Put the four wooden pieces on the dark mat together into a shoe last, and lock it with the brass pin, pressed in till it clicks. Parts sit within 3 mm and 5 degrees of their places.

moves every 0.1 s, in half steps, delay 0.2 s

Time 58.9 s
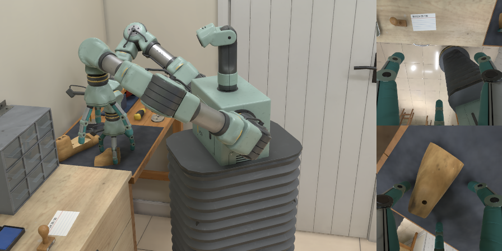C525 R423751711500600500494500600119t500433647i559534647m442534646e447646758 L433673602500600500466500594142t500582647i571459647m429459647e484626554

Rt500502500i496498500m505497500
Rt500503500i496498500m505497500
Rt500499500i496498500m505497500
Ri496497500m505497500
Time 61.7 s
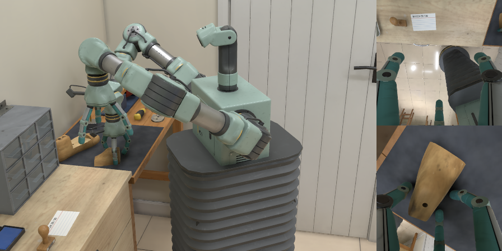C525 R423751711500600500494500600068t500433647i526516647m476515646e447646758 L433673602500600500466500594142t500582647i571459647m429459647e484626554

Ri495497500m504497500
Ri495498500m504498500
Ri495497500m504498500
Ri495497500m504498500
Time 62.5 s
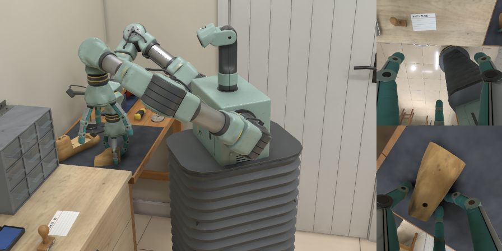C525 R423751711500600500494500600054t500433647i517510647m484509647e447646758 L433673602500600500466500594142t500582647i571459647m429459647e484626554

Ri495497500m504497500
Ri495497500m504497500
Ri495497499m505498500
Ri494496499m505498500
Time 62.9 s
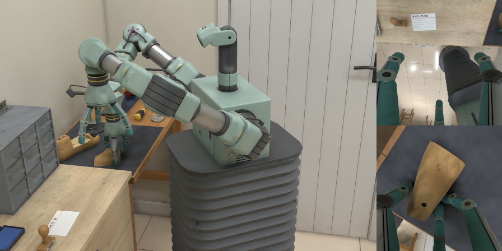C525 R423751711500600500494500600046t500433647i511506647m489506647e447646758 L433673602500600500466500594142t500582647i571459647m429459647e484626554

Ri495496499m505497500
Rt500503500i497498499
Rt500523499i485491489m515491489
Rt500540496i470482472m530483472
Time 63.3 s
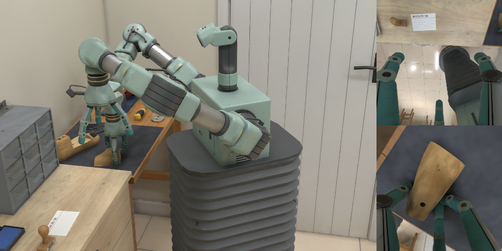C525 R423751711500600500494500600040t500432647i507504647m493504647e447646758 L433673602500600500466500594142t500582647i571459647m429459647e484626554

Rt500553489i461476452m539478452
Rt500551489
Rt500551488i461474452m540475452
hold
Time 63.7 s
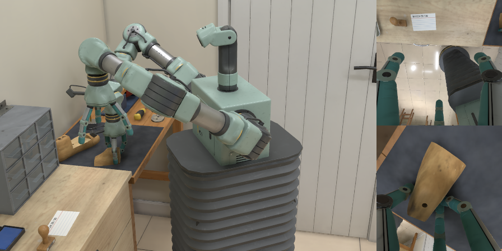C525 R423751711500600500494500600035t500438646i504506646m495505646e447646758 L433673602500600500466500594142t500582647i571459647m429459647e484626554

hold
R502484499t500550488i461473452
R502470500500502500500
R496452501500512500500
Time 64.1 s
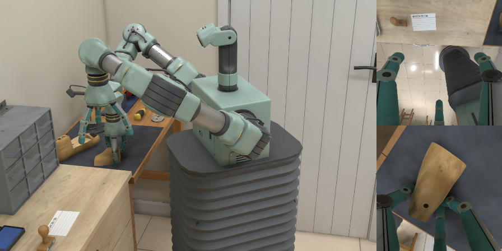C525 R423751711500600500494500600035t500439646i504507646m495506647e447646758 L433673602500600500466500594142t500582647i571459647m429459647e484626554

R487442503500524500500
R474444504500542502500
R465456508500558500500
R458466510500568500500
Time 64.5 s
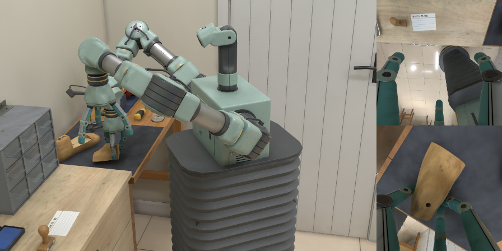C525 R422745711500600500500500600035t500440646i504507646m495506647e450643759 L433673602500600500466500594142t500582647i571459647m429459647e484626554

R456472512500572500500
R456472510500572500500e493502494
R456472510500572500500
R456470510500572502500
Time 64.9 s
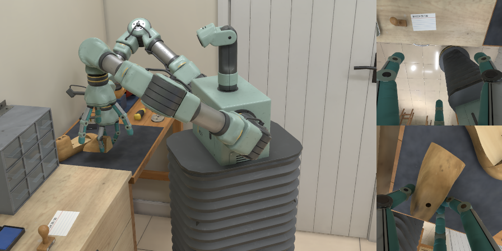C525 R415739713501600500536500593035t500440646i504507646m495506647e451641759 L433673602500600500466500594142t500582647i571459647m429459647e484626554

R458470512501572502500
R456470512501572502500
R456470510500572500500
R456472510500572500500
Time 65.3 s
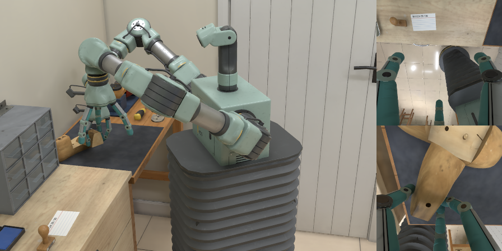C525 R406734715500600500575500566035t500440646i504507646m495506647e450640758 L433673602500600500466500594142t500582647i571459647m429459647e484626554

R456472510500572500500
R456472512502572500500
R456470512500572502500
R456472510501572502500
